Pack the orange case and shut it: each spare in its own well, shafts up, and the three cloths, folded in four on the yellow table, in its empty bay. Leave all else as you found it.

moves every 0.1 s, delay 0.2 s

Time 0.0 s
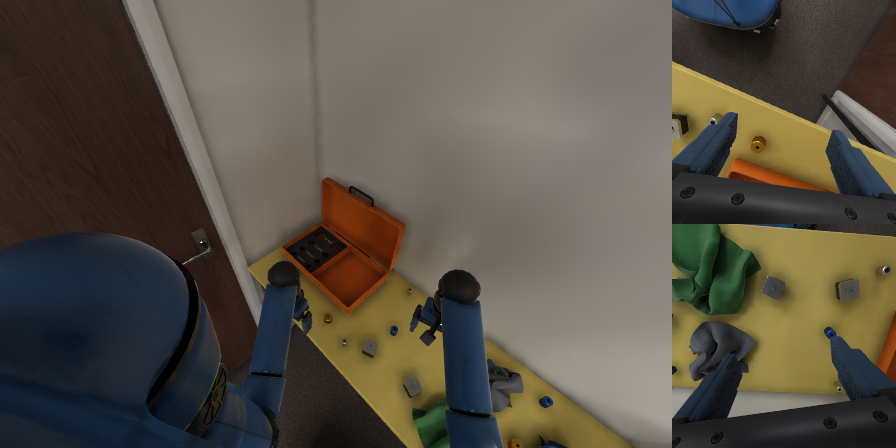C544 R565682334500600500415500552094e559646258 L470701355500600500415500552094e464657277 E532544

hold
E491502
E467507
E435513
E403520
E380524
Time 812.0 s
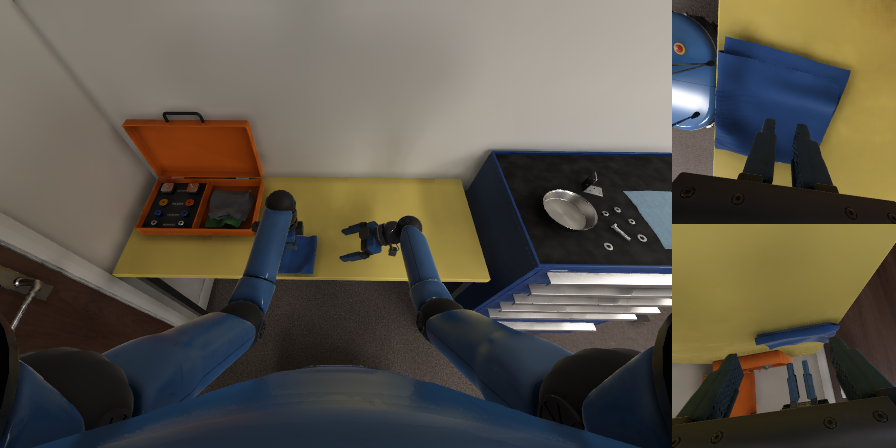C558 R508708364418557505493500400091e556645287 L465708365500600500499500600021e454645285 E500557

hold
L501506500
L501513500
L501516499
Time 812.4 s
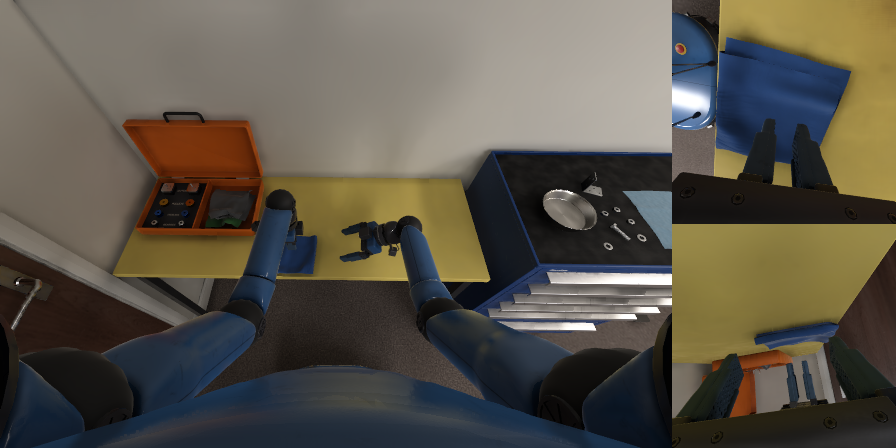C557 R508708365418557505493500400091e556645287 L465709365500600500499500600021e454645286 E500557

L501516499
L500514498
L500511498
L500506499
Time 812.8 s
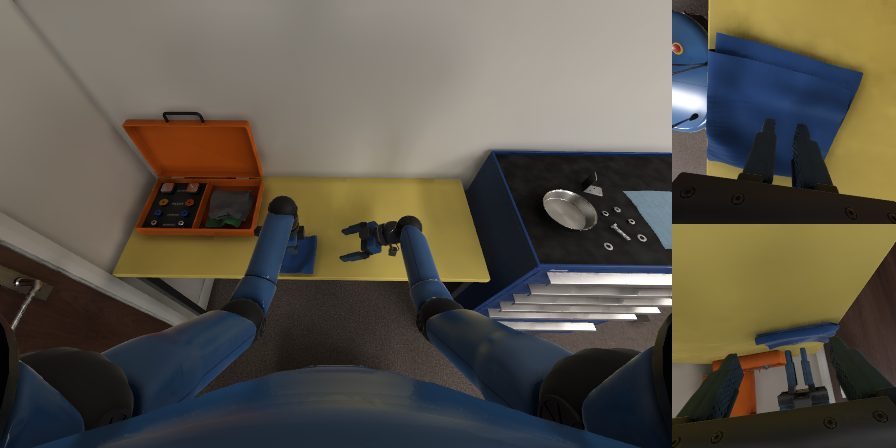C557 R508708364418557505493500400091e556645287 L466716364500600500499500600021e454645286 E500557

hold
hold
hold
L500504500
L500507500
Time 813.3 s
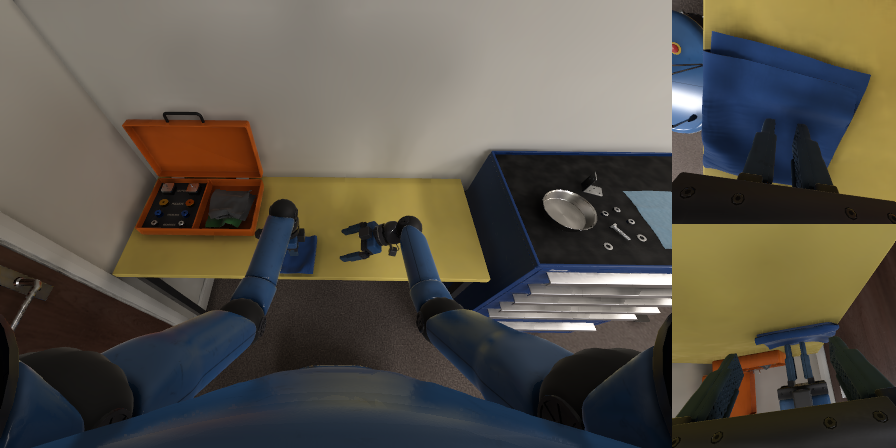C557 R508708364418557505493500400091e556645287 L466718364500600500499500600021e454645286 E500557

L500508500
L500507499
L500504499
hold
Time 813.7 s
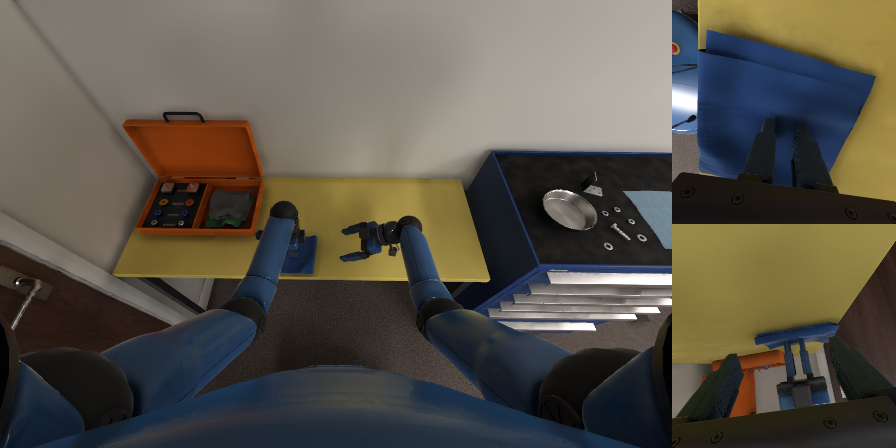C557 R508708364418557505493500400091e556645287 L466721364500600500499500600021e454645287 E500557

hold
hold
L500502494
L500501488
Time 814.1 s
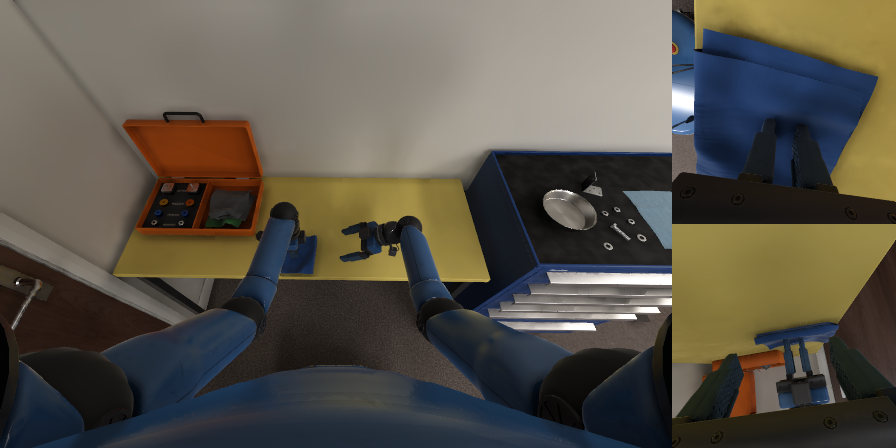C557 R508708365418557505493500400091e556645287 L466721365500600501499499600021e454645287 E500557

L500501484
L500502484
L500502485
L500502485
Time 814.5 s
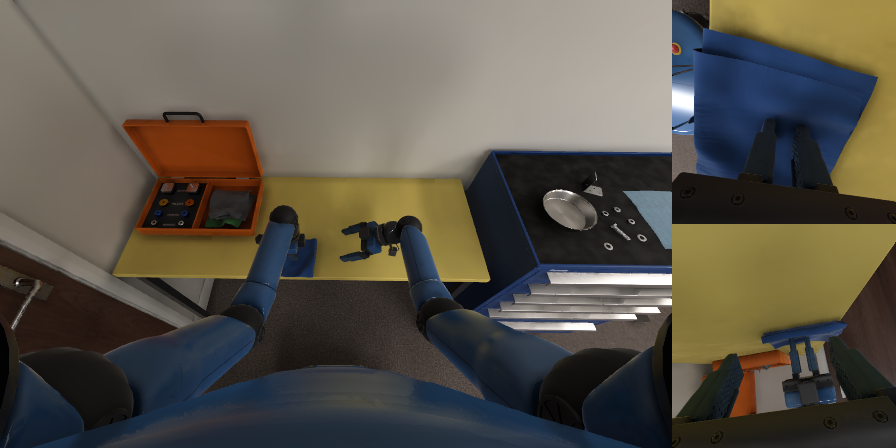C557 R508708364418557505493500400091e556645287 L466721361500600501499499600021e454647283 E500557

L500502485
L500501486
hold
L499502497
